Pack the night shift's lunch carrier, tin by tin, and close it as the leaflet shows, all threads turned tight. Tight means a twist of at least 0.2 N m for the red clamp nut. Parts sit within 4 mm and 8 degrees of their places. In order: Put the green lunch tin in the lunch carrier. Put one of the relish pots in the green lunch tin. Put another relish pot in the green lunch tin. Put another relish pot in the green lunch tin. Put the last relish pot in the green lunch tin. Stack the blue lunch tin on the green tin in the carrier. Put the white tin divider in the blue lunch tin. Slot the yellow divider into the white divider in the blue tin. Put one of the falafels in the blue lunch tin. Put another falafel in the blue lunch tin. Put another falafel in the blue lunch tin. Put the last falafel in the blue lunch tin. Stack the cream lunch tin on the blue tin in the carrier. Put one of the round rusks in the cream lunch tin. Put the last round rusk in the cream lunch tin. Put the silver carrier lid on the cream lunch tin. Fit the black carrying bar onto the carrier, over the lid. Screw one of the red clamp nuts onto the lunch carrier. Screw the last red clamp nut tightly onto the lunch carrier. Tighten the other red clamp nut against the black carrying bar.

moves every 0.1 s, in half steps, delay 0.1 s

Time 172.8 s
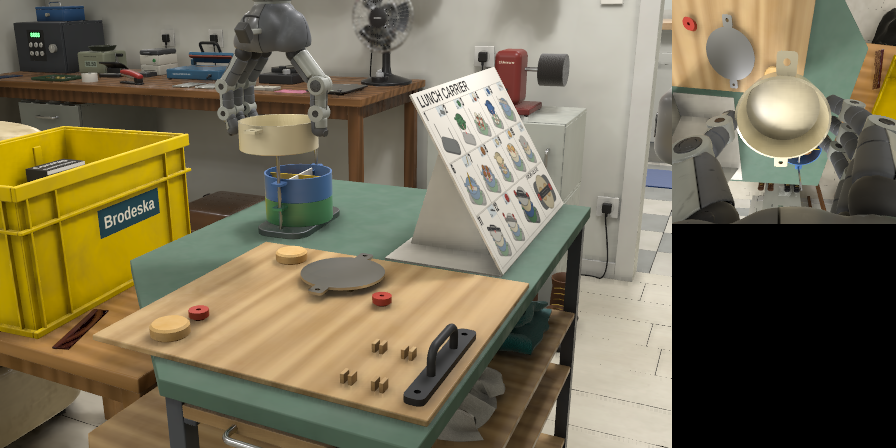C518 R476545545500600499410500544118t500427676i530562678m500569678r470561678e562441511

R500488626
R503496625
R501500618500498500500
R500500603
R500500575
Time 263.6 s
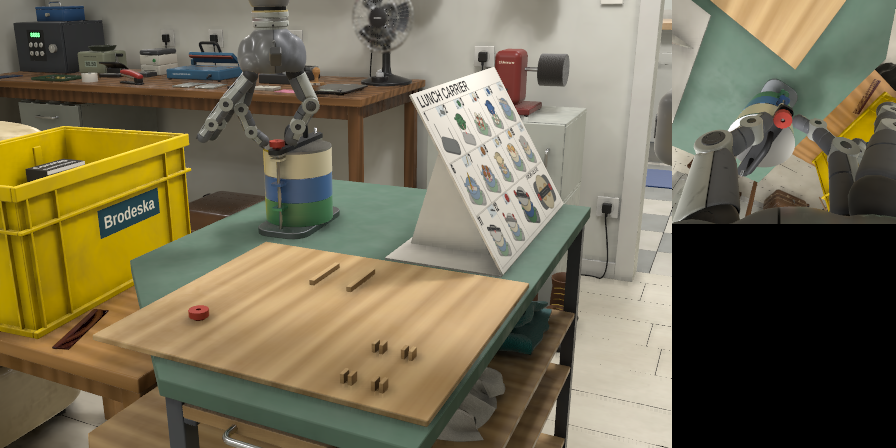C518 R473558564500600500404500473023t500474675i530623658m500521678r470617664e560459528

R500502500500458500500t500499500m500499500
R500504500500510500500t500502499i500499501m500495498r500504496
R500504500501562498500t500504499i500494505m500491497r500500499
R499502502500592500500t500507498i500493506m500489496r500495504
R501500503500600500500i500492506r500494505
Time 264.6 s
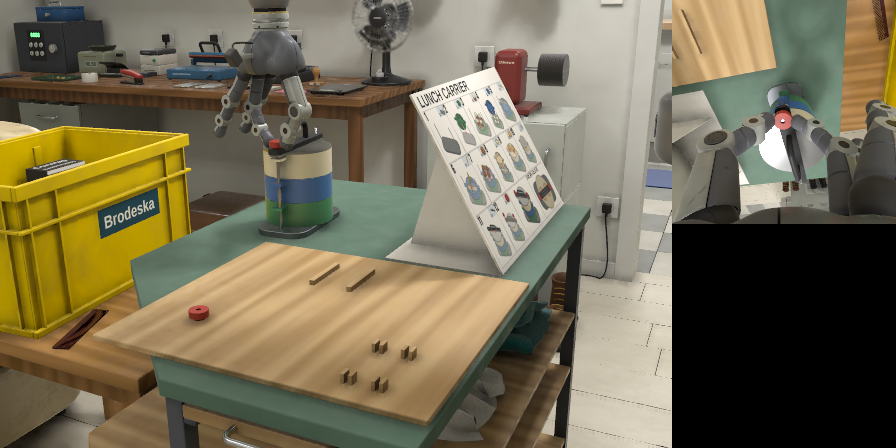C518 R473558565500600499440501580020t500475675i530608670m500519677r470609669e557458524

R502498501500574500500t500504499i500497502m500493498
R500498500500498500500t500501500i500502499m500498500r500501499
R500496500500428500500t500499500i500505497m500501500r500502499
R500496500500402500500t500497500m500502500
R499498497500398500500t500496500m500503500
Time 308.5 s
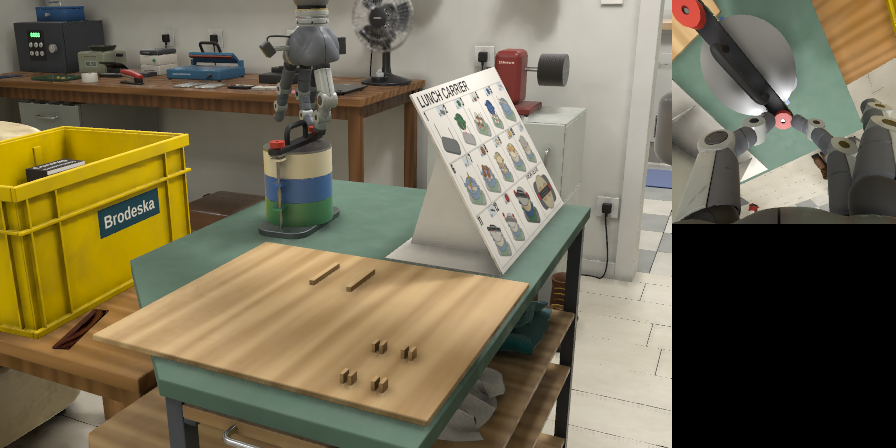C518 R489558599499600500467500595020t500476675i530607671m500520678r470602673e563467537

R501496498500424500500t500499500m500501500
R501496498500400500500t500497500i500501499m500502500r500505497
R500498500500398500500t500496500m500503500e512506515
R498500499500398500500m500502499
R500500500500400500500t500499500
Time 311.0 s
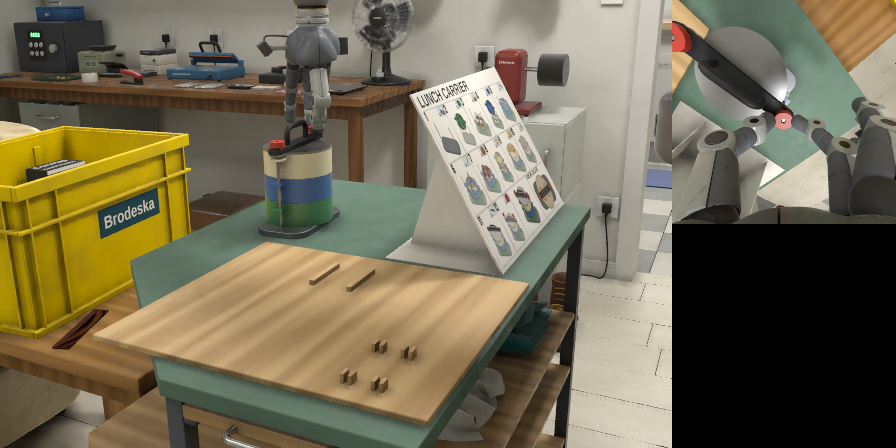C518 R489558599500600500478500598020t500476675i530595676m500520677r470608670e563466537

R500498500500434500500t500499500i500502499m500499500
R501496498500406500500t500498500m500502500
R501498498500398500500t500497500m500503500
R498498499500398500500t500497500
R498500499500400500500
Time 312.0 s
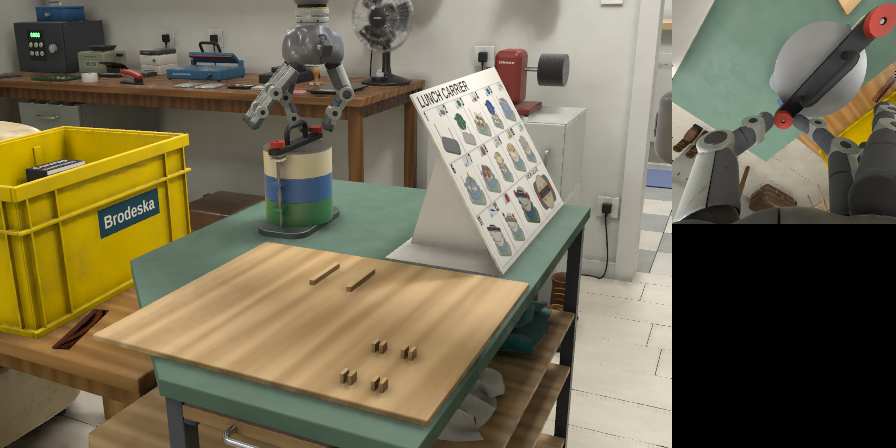C518 R489558598500600500407500463023t500475676i530623659m500521678r470623659e567468541

R500504500500494500500t500503499i500500499m500496498r500500499
R500502500500544500500t500505498i500496504m500491496r500495504
R500500500500582500500t500507498i500493506m500488496r500493506
R500500500500596500500t500507498i500492506r500492506
R500500500500598500500t500507498i500492506r500492506
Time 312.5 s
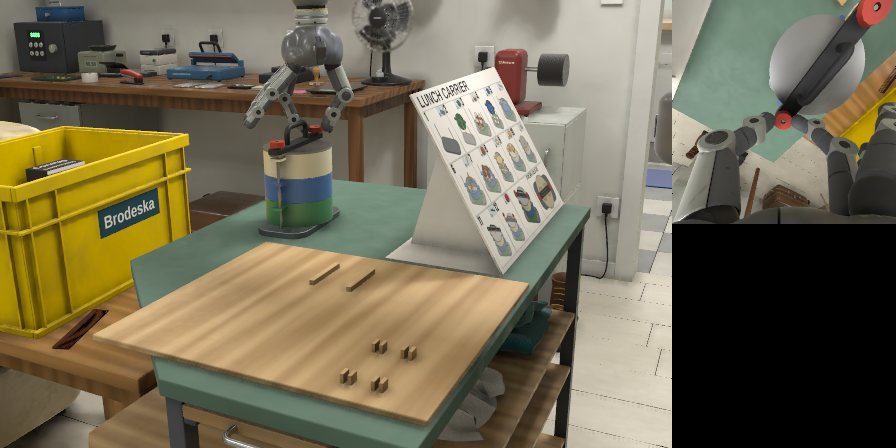C518 R489558598500600500400500506020t500476675i530618663m500520678r470618662e566468540

R502500501500598500500i500492506r500492506
R502500501500598500500i500492505r500492505
R502500501500600500500i500492505r500492505
R502500501500602500500i500492505r500492505
R502500501502598501500t500506498i500493504m500490496r500493504
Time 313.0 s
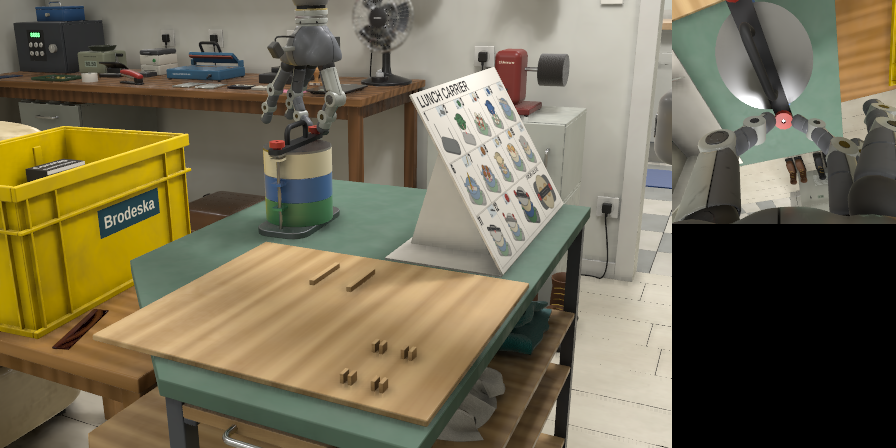C518 R489558599500600500448500585020t500477675i530606670m500520678r470606670e564467537

R502498501502540501500t500503499i500499501m500495498r500499501
R500496500500460500500t500499500i500504497m500501500r500504497
R500496500500412500500t500498500i500505497m500502500
R500498500500400500500t500497500m500503500
R500498500500398500500t500496500m500503500r500502499
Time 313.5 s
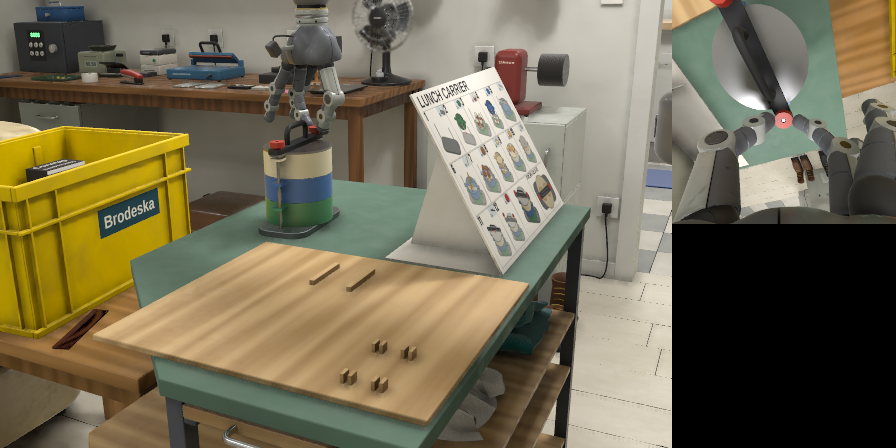C518 R489558599500600500424500565025t500475676i530608670m500523678r470607669e564467538

R498500499500400500500m500502500
R501500498500402500500t500500501i500511492m500499500r500511493
R501500498500404500500t500504500i500517488m500495500r500516488e510506514
R500500500500404500500
R500500500500416500500t500505500m500495500
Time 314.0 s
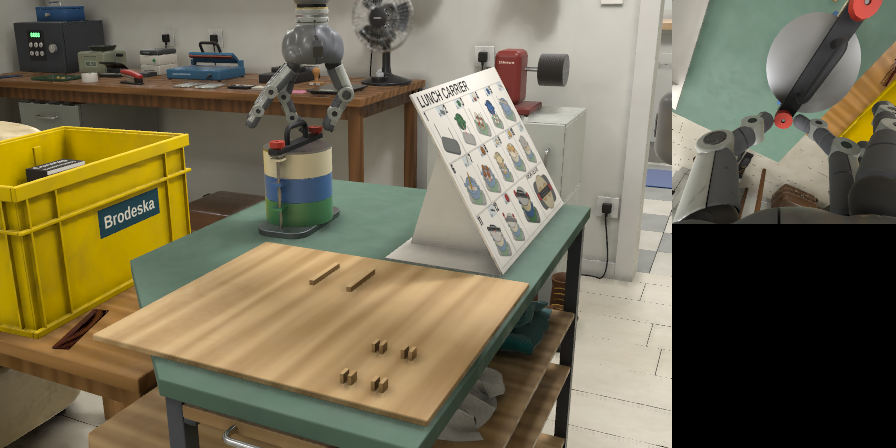C518 R489558598500600500403499476024t500475676i530622659m500522678r470621660e567468541

R501502498501452498500t500502499m500497499r500503498
R501504498501498498500t500504498i500497503m500493497r500497503
R500504500500550500500t500506498i500493506m500489496r500493506
R499502502500584500500t500506498
R499502502500596500500t500507498i500492506m500489496r500492506
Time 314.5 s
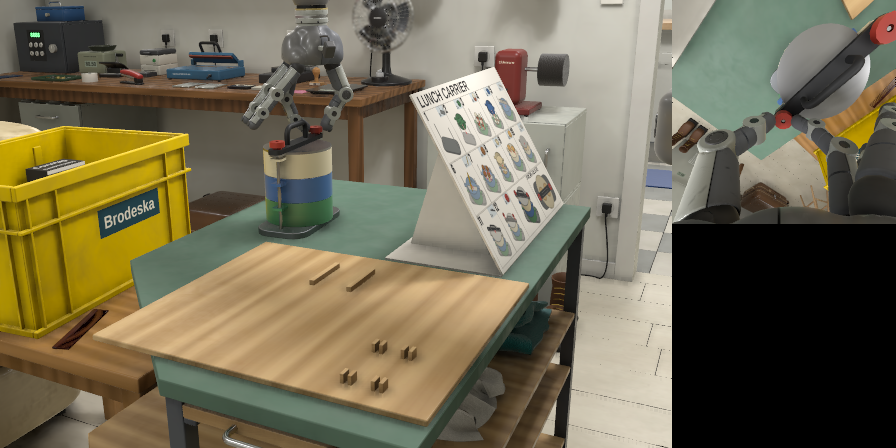C518 R489558598500600500401500489020t500477675i530619662m500520678r470619662e566468540

R500502500499598502500i500492506r500492506
R502500501499598502500i500492506r500492506
R502502501500600500500i500492505r500492505
R502502501500600500500i500492505r500492505
R502500501500600500500i500492505r500492505e497498497
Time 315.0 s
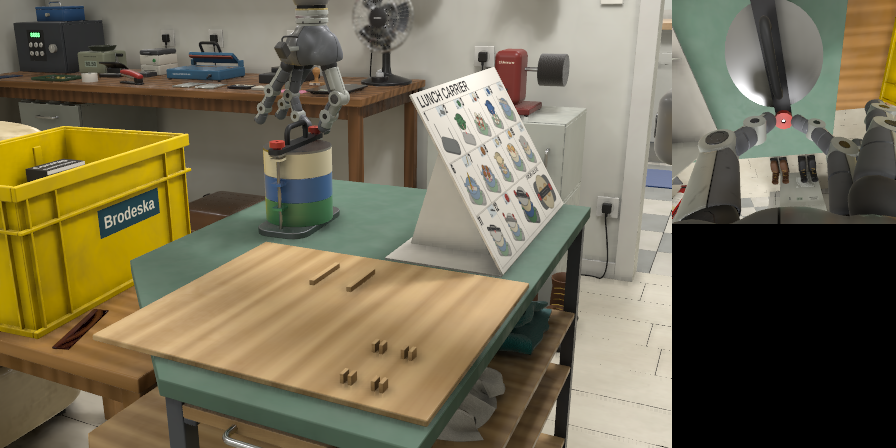C518 R489558598500600500434500575020t500477675i530607670m500520677r470607670e564467537

R502500501500596500500t500505499i500493504m500491497r500493504
R502500501500534500500t500502500i500499500m500496499r500499500
R500498500500452500500t500499500i500504497m500501500r500505497
R500498500500410500500t500498500m500502500
R500498500500400500500t500496500m500503500
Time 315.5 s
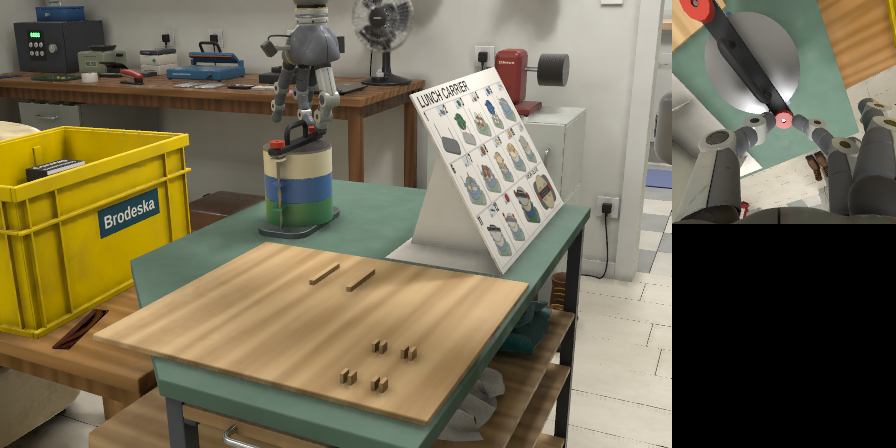C518 R489558599500600500436500577023t500476676i530606671m500522678r470607670e564467538

R499498497500398500500i500502499m500503500r500501499
R498500499500400500500t500497500
R500500500500402500500t500501500i500517488m500499500r500517487
R502500501500404500500t500504500i500517487m500495500
R501500498500404500500
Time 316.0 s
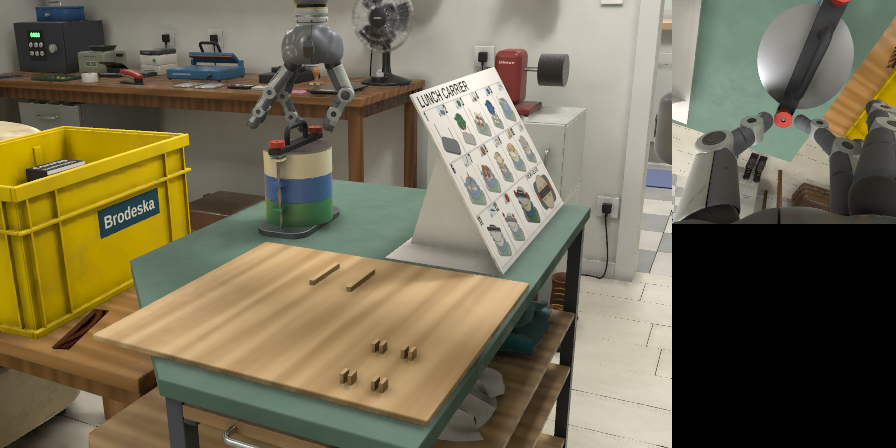C518 R489558598500600500400500492026t500474676i530620661m500523678r470619661e566467540

R501502498500418500500t500504500m500496500
R500504500500458500500t500501499i500503497m500498499r500501499
R500504500500504500500t500503499i500502498m500494498r500497503
R500502500500554500500t500506498i500498501m500490496r500493506
R500502500500586500500i500494504m500490496r500493506
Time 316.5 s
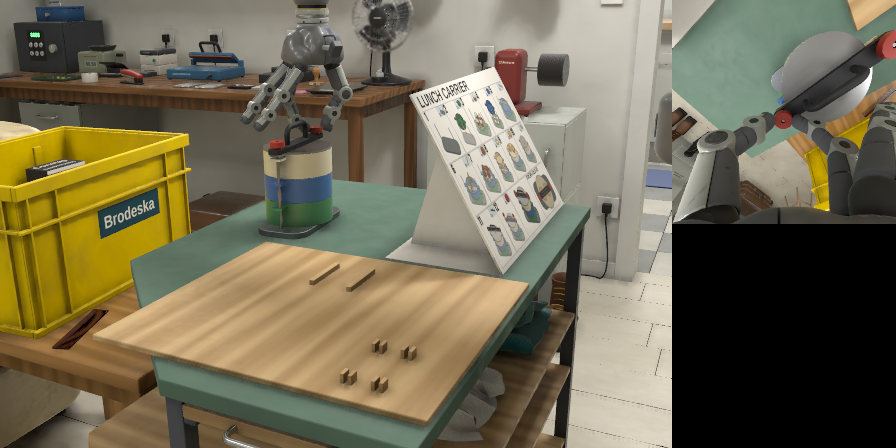C518 R489558598500600500404500473021t500476675i530618663m500520678r470622659e567467541

R499502502500596500500t500507498i500494505m500489497r500492506e495502496
R499500502500598500500i500496503r500492506
R500502500500598500500i500499501m500490497r500492506
R502502501500600500500i500499501r500492505
R502502501500602500500r500492505
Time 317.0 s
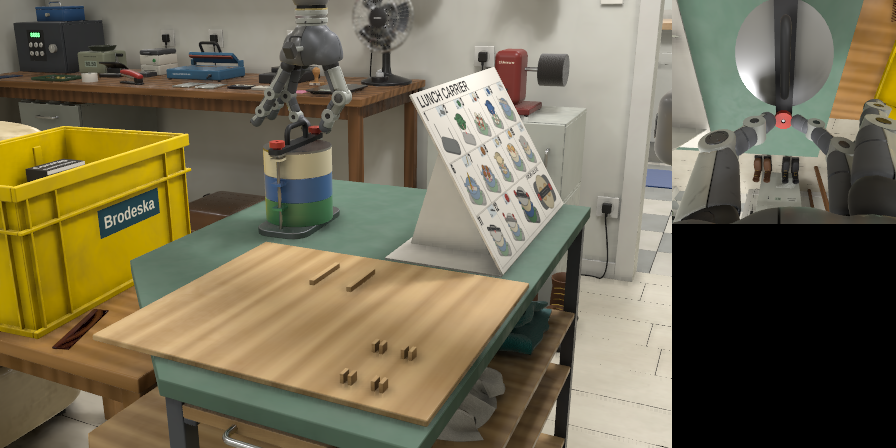C518 R489558598500600500422500562020t500477675i530609670m500520678r470610668e565467538

R502502501500602500500r500492505
R502500501499592502500t500505498m500491497r500494503
R500500500499524502500t500502499m500497499r500501500
R500498500500446500500t500499500m500501500r500505497
R500498500500408500500t500498500m500502500r500505497
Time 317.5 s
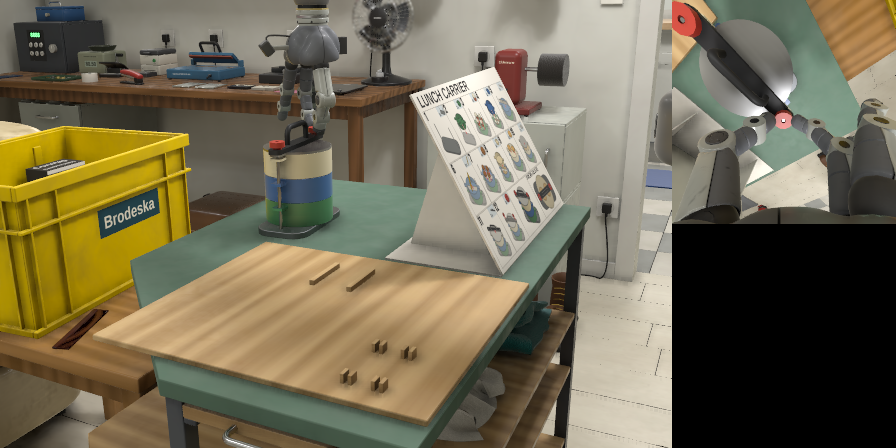C518 R489558599500600500450500587021t500476675i530607671m500521678r470606671e564467537

R500498500500400500500t500496500m500503500
R500498500500400500500t500496500m500503500
R499500497500400500500e510506514
R501500498501402498500t500501500i500515489m500498500r500517487
R500500500500402500500t500504500i500518486m500495500
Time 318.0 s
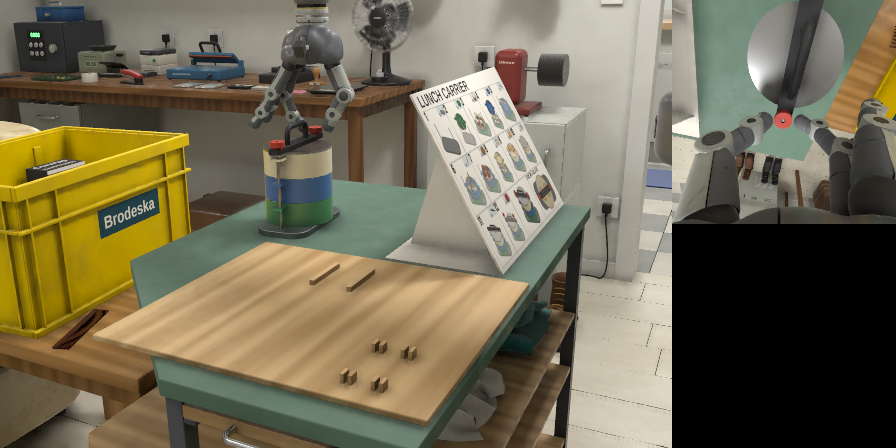C518 R489558598500600500400500509028t500472675i530609670m500524678r470610668e566468540

R498500499500404500500
R500502500500424500500t500504500m500496500
R501502498500460500500t500501500i500502498m500497499r500501499
R500504500500508500500t500503499i500498502m500494497r500496503
R500502500500558500500t500505498i500493506m500489496r500493506
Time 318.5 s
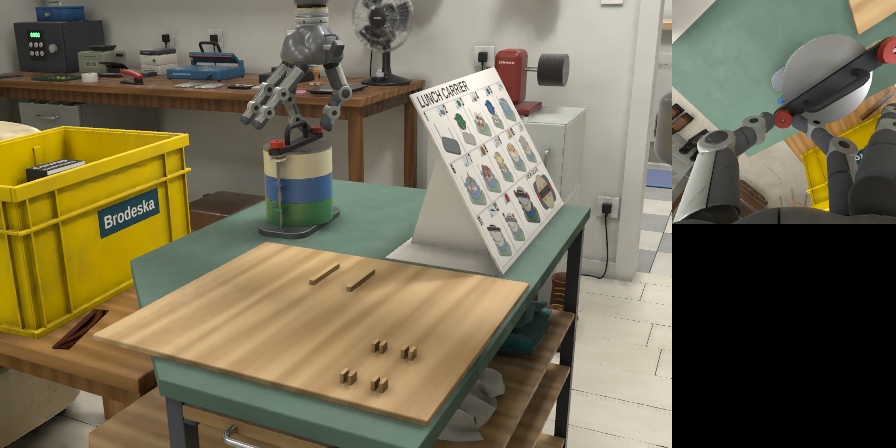C518 R489558598500600499408500461021t500476675i530624658m500520678r470623658e567468541

R500502500500588500500i500493506r500492506
R500502500500598500500t500506498i500492506m500489497r500492506
R502502501500598500500i500492506r500492506
R502502501500598500500i500492506r500492505
R502502501500600500500i500492505m500489496r500492505e497498497
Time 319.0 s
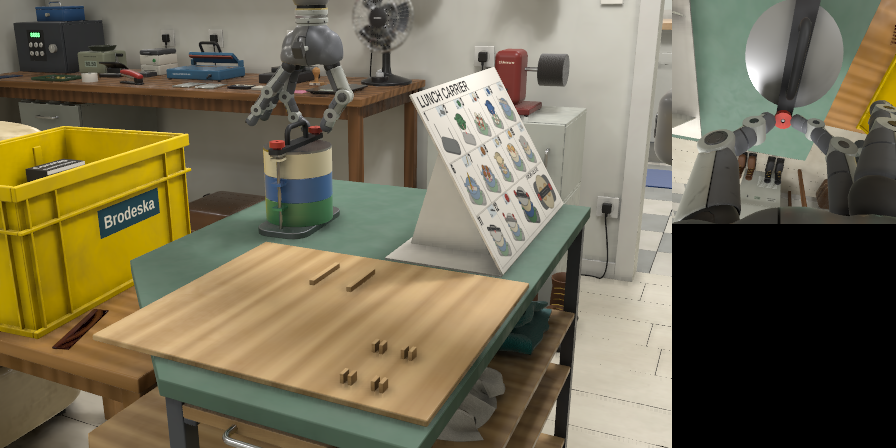C518 R489558598500600500412500548020t500476675i530613667m500519678r470611667e565467539

R502500501500602500500i500493505r500492505
R502502501500602500500r500492505
R500502500500594500500i500495503r500492505
R500500500500558500500i500501500r500491504
hold
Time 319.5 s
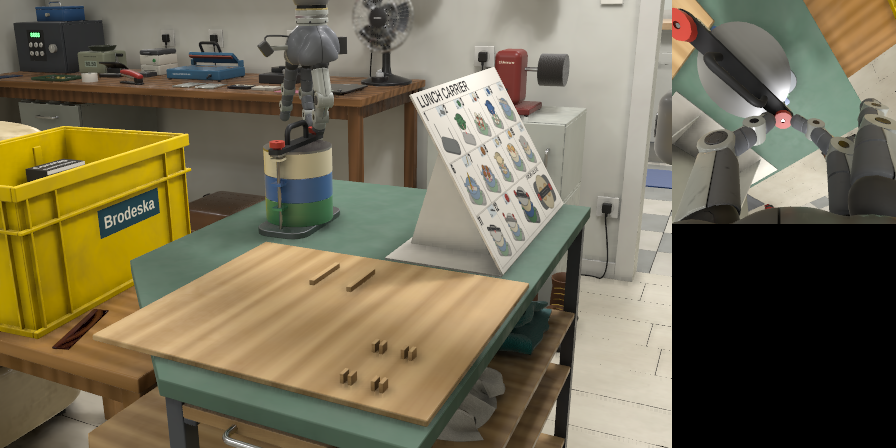C518 R489558599500600500476500597019t500476675i530604673m500519678r470599674e563467537

Ri500500499r500495502
hold
R501500498500494500500t500504499i500498501m500492497
R501500498500460500500t500501499i500501500m500497499r500501500
R500498500500422500500t500499500i500503499m500501500
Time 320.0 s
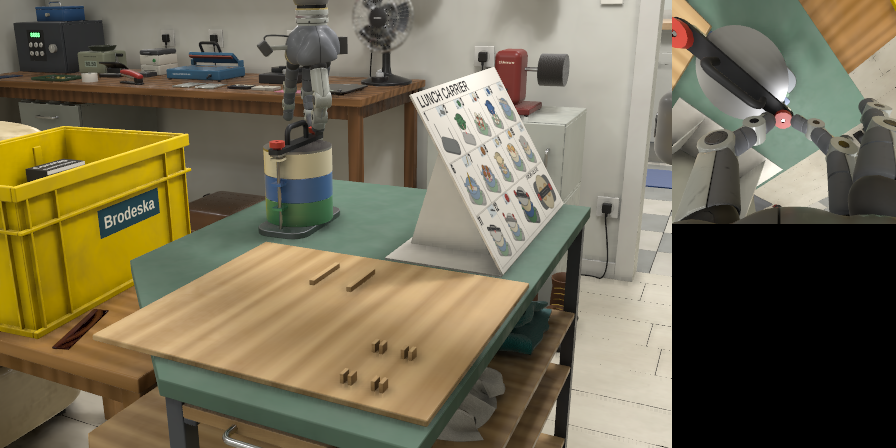C518 R489558599500600500464500593020t500476675i530605672m500520678r470595676e563467537

R500498500500404500500t500497500m500502500
R500498500500400500500t500496500m500503500
R500500500500400500500
R500500500500402500500m500502500
R500500500500402500500t500502501i500518486m500497500r500529481
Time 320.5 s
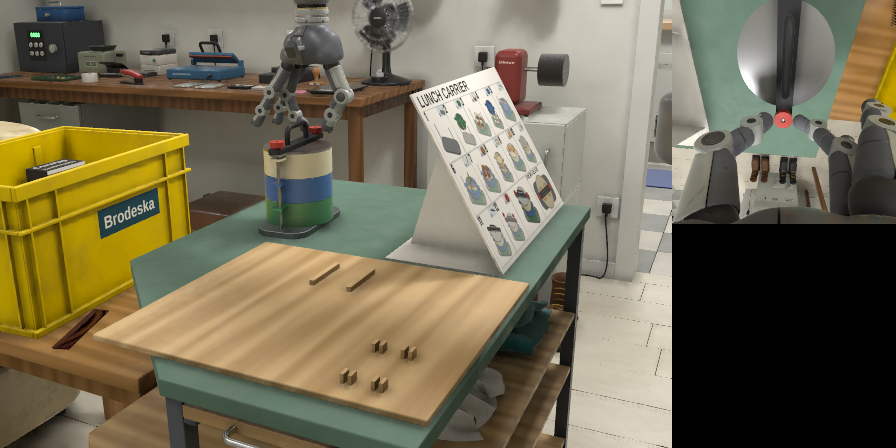C518 R489558599500600500403500526027t500472675i530607671m500523678r470596676e566467539

R501500498500402500500m500496500
R501500498500404500500t500503501i500515488
R500500500500426500500t500504500m500500501r500508493
R500502500501466498500t500505500m500501500
R500504500501514498500t500502500m500496499
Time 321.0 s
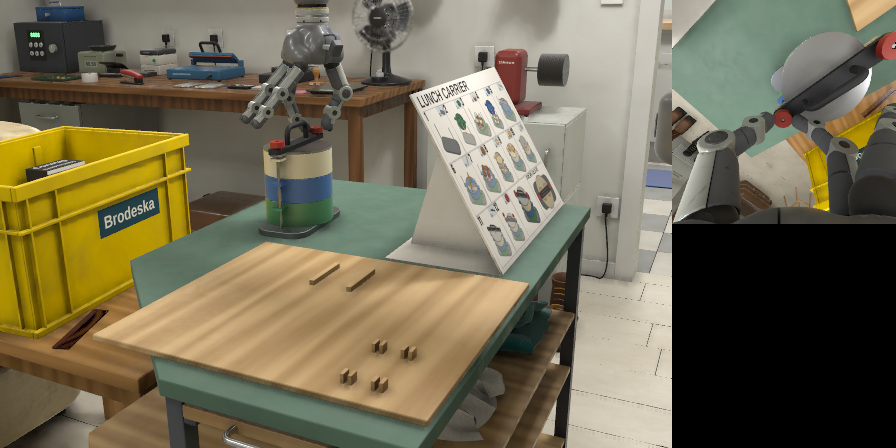C518 R489558598500600500410500456022t500476676i530624657m500521679r470624657e567468541

R498502499500562500500t500503499i500497502m500490497r500497503e499504502
R498502499499590502500t500506497i500493506m500486495r500493506
R500502500499598502500i500492507
R500502500500598500500i500492506m500488496r500492506
R502502501500598500500i500492506m500489496r500492506
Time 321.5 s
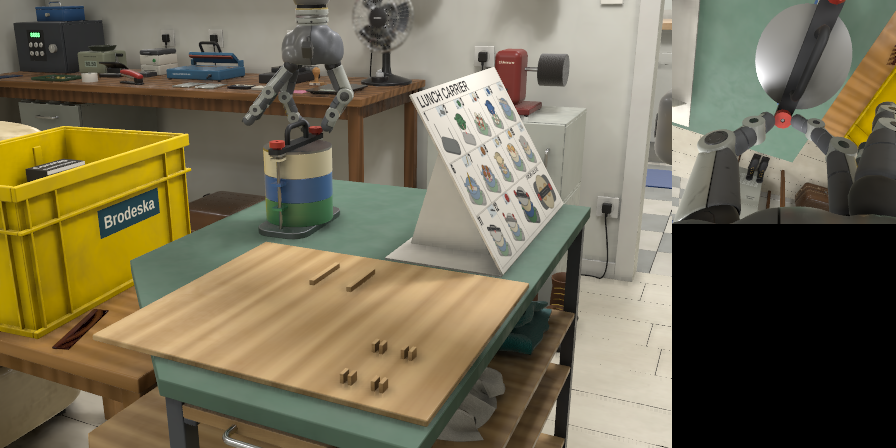C518 R489558598500600500405500532019t500476675i530617664m500519678r470618663e566468540

R502502501500600500500i500492506r500492506
R502502501500602500500i500492505r500492505
R501502503500602500500i500492505r500492505
R505502504500592500500i500496502m500489496r500492505
R507502505500556500500t500504499i500495503r500492505
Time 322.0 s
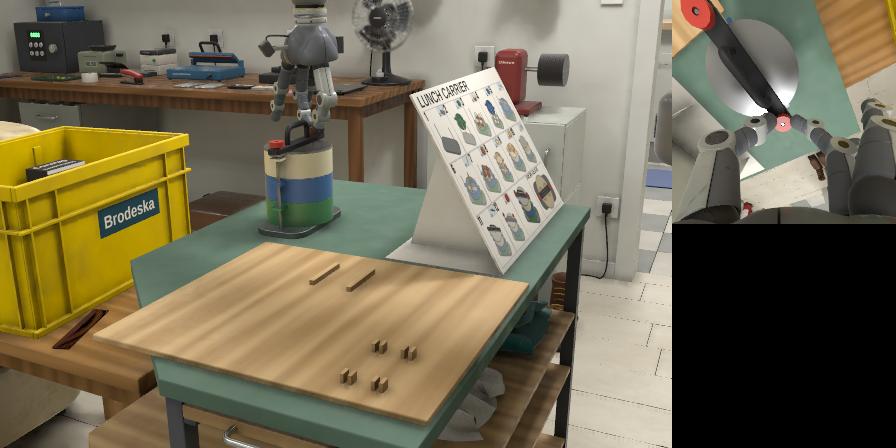C518 R488558598500600500470500595017t500478674i530605671m500518677r470606671e563467537

Ri500495503r500493504
Rt500501500i500497502m500495498r500498501
Ri500501499m500495499r500502498
Ri500504497r500504497
R504504501502492501500i500503498m500496499r500503498
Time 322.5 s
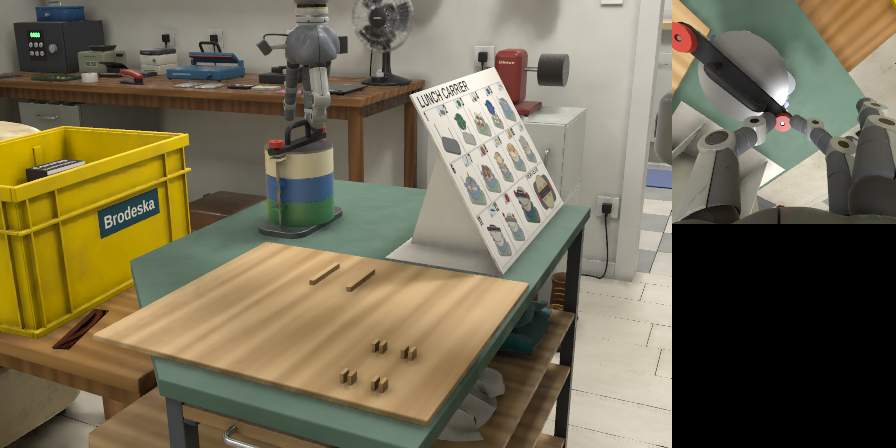C518 R489558599500600500478500598018t500477675i530603673m500518677r470602673e563467537

R509502499506464502500t500501500i500500501m500499500r500499501
R513500499507434503500t500499500i500497502m500501500r500497502
R511502500506418502500t500498500m500502500
R504504501502412501500t500496500m500503499
R501506503500410500500
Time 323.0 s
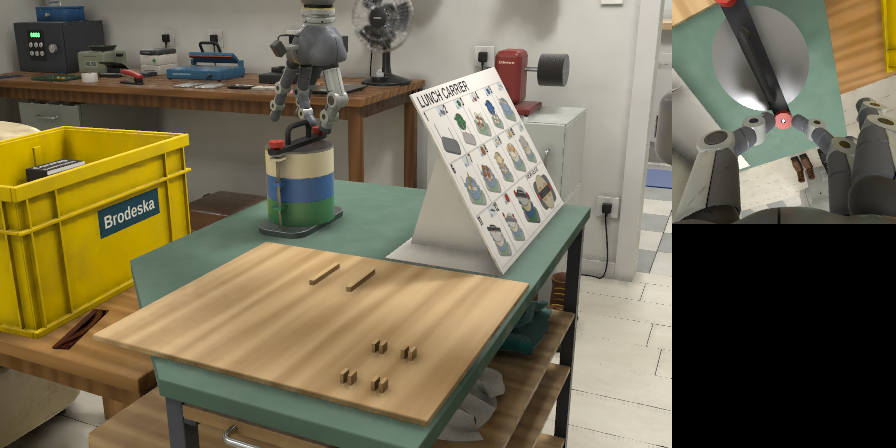C518 R491558598496600503427495568023t500475675i530601674m500521678r470601674e568461538

R500504500500410500500t500497500e518510521
R500502500500410500500m500501500
R500502500500420500500t500503501i500524483m500498501r500524483
R500502500500454500500t500507501
R500500500500484500500t500503501m500497501
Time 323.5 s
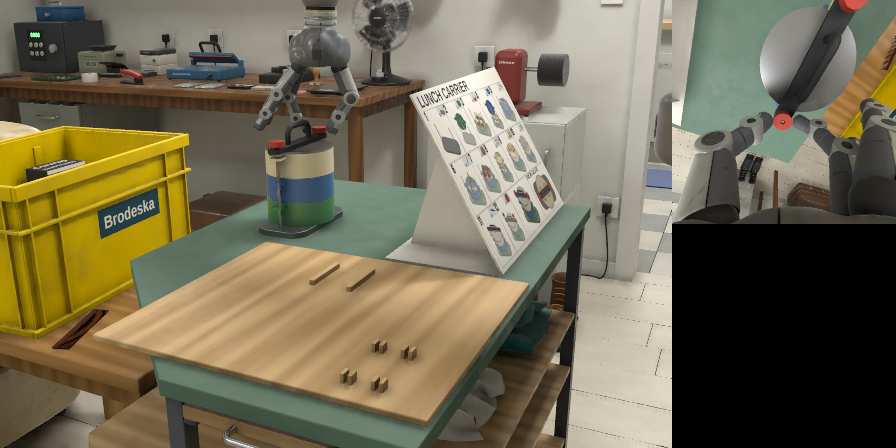C518 R491559598495600500400495503025t500474676i530618663m500522678r470617663e571464542

R500500500500498500500t500501500m500501500
Rt500508497i500499500m500487496r500499501
Rt500516493i500495504m500475489r500493505
R498500499500506500500t500522491i500491507m500468485r500492506
R498500499500528500500i500492506r500492506
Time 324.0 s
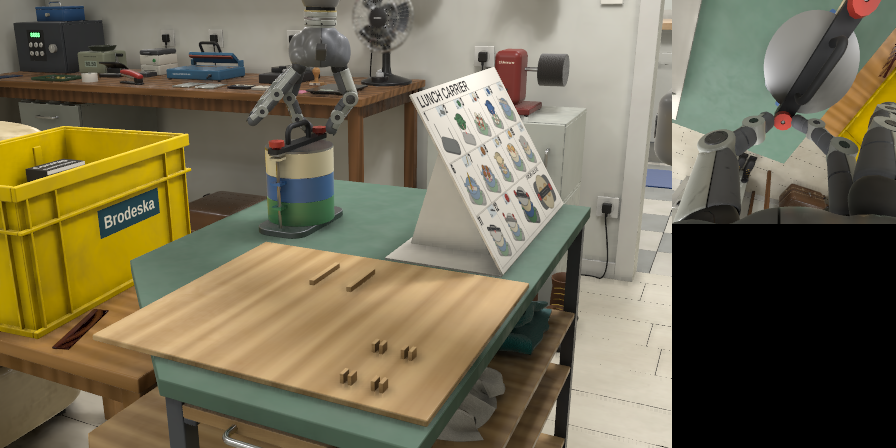C518 R491559598495600500400496504020t500476676i530616665m500519677r470618662e571464542

R500500500500544500500t500522491i500495504m500469485r500492505
R500500500500530500500i500498501r500492505
Rr500492505
R501500503502502501500t500519493i500499500m500473488r500493504
Rt500521492m500470486r500494504
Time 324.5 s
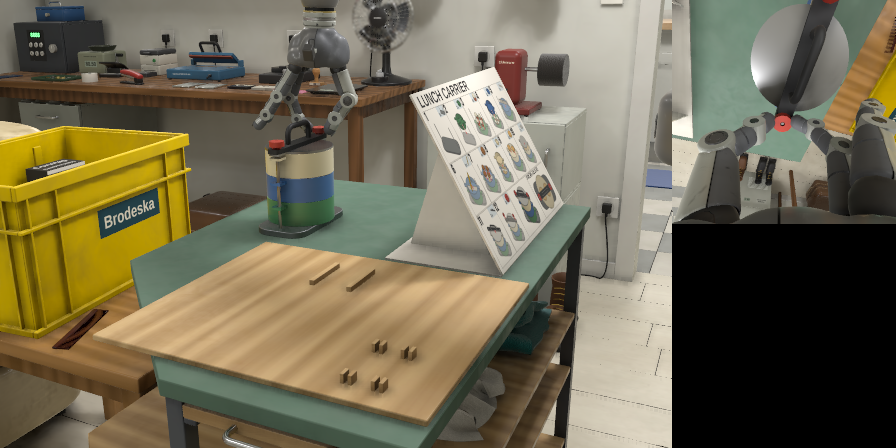C518 R491559598495600501403495524019t500476675i530604673m500519677r470607669e570463541

Rr500494504
R500500504500506500500r500495503
R500500504500528500500r500494504
R500500504500544500500r500493504
R501500503500530500500
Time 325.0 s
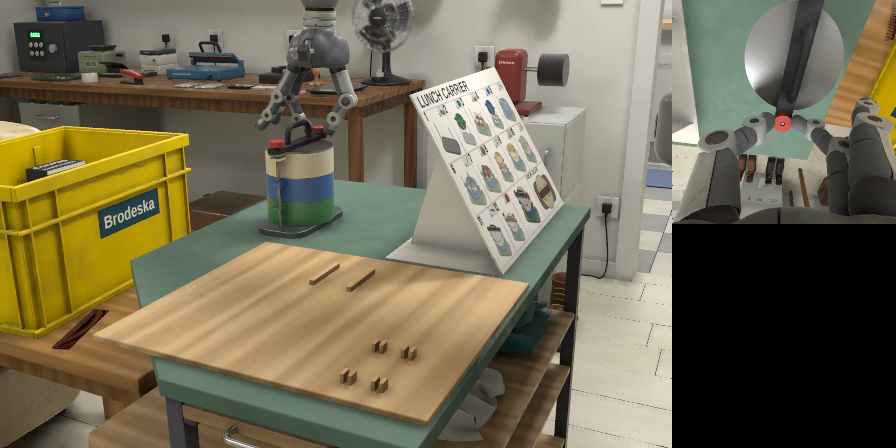C518 R490559598496600502409495542019t500476675i530602674m500519677r470599674e569462540

hold
R503500503500502500500
hold
R503500503500506500500
R503500503500520500500
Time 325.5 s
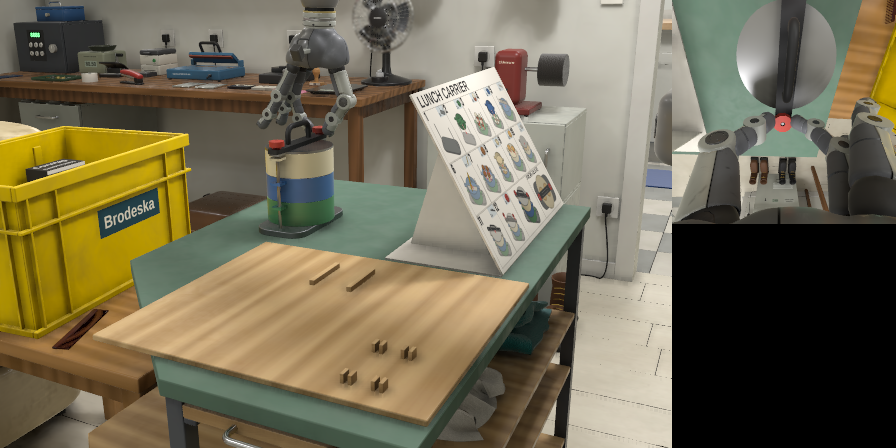C518 R491559598495600502412495547018t500477675i530602674m500519677r470596676e569462540

R501500503500528500500
R501500503500520500500
hold
hold
R502500501500518500500
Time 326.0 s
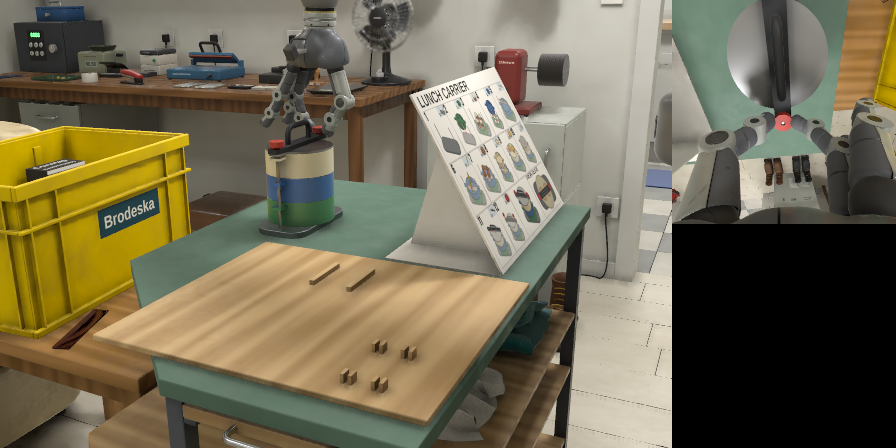C518 R491559598496600502419495558018t500477675i530602674m500518677r470596676e569462539

R504500501500532500500
R502500501501522498500
hold
R502500501500502500500
hold
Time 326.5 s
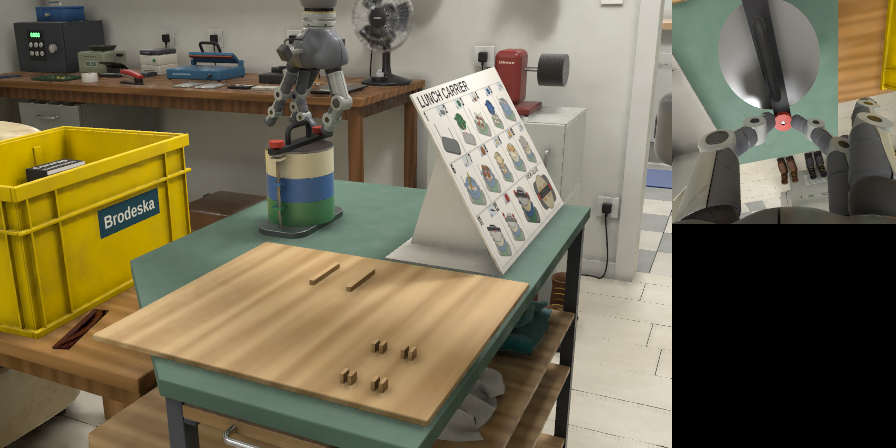C518 R491559598497600503428496569018t500477675i530602674m500519677r470596676e568462538

R502500501500504500500
R502500501500516500500
R502500501500528500500
R500500500500522500500
hold
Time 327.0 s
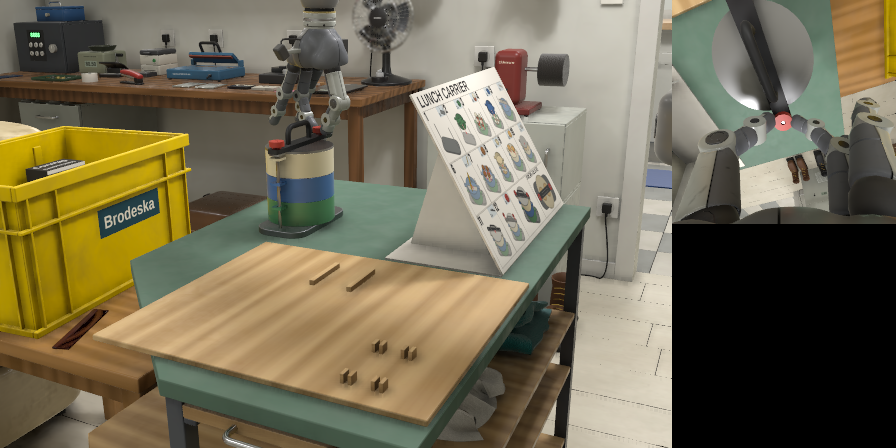C518 R491559599497600503438495579018t500477675i530602674m500519677r470596676e567461537

hold
R502498501t500516494i500505497m500477490r500499500
R502496501500496500500t500505498i500502499m500492497
R502496501500468500500t500499500i500501500m500501500r500501500
R500496500500438500500t500498500i500499500m500502500r500501500
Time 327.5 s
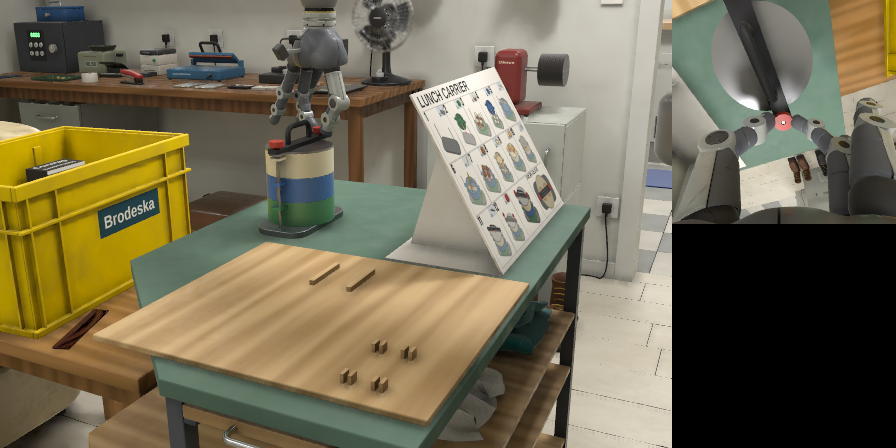C518 R491559599497600503430495572021t500476675i530603674m500520677r470595676e568461538

R500496500500426500500t500497500m500502500
R500498500500424500500t500497500i500498501m500502500e515508518
R500502500500424500500t500497500i500501500m500503500r500505497
R500504500500428500500t500503499i500521485m500496499r500528481
R498502499500456500500t500512497i500518487m500483494r500523486
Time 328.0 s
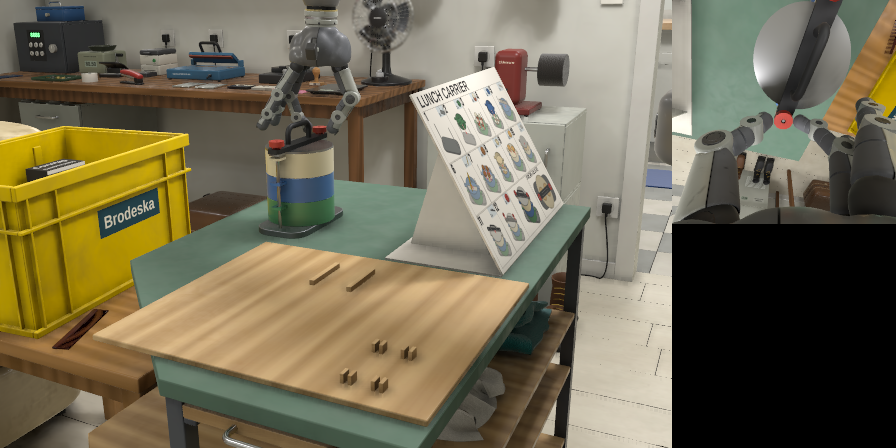C518 R491559599495600500400495508028t500472675i530606672m500523678r470603672e571463542

R498500499500486500500t500502500i500519485m500498500r500522485
Rm500500501
Rt500507498i500507494m500489496r500501499
Rt500516494i500499500m500475489r500496504
R500500500500504500500t500520492i500494504m500470486r500492507
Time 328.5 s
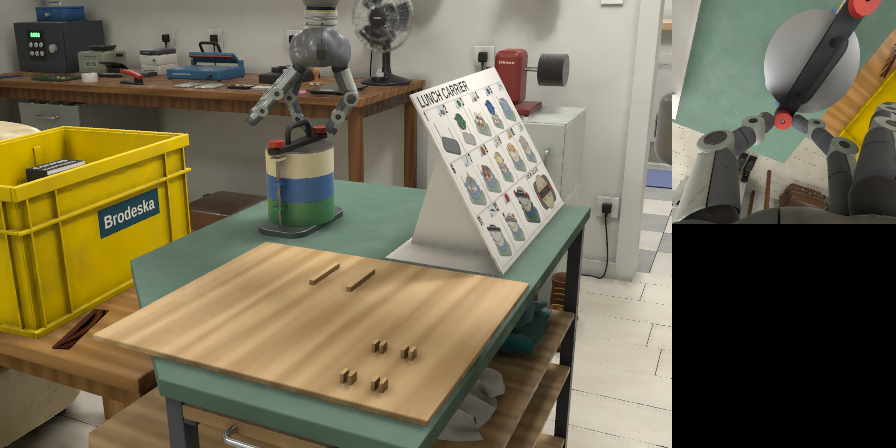C518 R491559599495600500400495502020t500476675i530618662m500519677r470622660e571464542

R500500500500526500500i500493505r500492506
R501500498500544500500t500520492i500496503m500471486r500490507
R501500498500532500500i500499501r500493505
R500500500500512500500i500501499r500492505
Ri500501499r500492505
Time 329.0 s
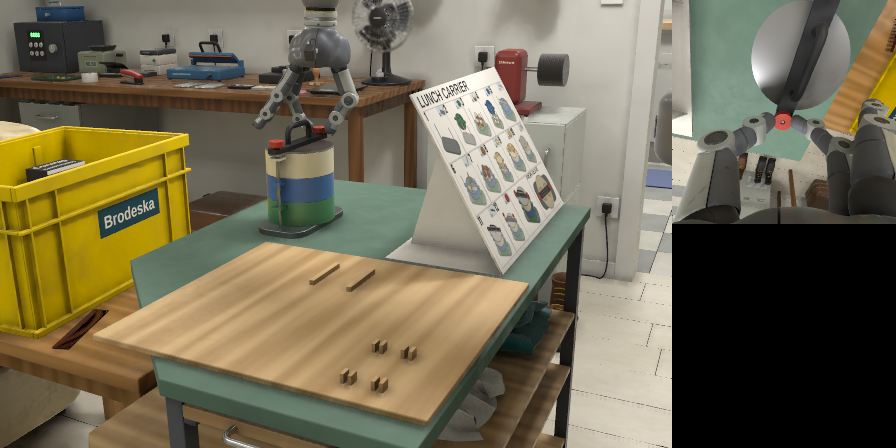C518 R491559599495600501403495524019t500476675i530608670m500518677r470610669e570463541

hold
R500500500500504500500i500497502r500493504
R500500500500518500500i500495503
R500500500500530500500
R500500500500522500500i500498501r500497501
